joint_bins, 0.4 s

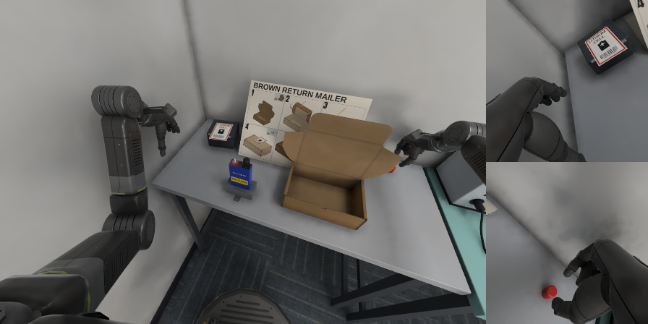R joints 66 52 -57 50 72 -53 -4, 619 -519 70, 0 -1 -100, 100 -6 0, 20, tips 15 22 124, 15 72 126, 7 43 74, -10 40 66, -21 39 60. L joints 41 14 6 106 15 -110 -2, 519 305 166, 0 0 -100, -100 0 0, 96, tips 15 12 123, 21 -106 124, 4 -106 125, -13 -107 122, -28 -104 102. Torso joints 330. Base. Camera 81 8 562, 68 8 -73, 11 -99 0

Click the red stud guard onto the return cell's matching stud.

128 127 128 129 127 128 130 55 128 128 128 128 128 128 128 128 128 128 128 128 128 128 128 128 128 128 128 128 128 128 255 128 128 128 128 128 128 128 128 128 128 128 128 128 128 128 128 128 128 128
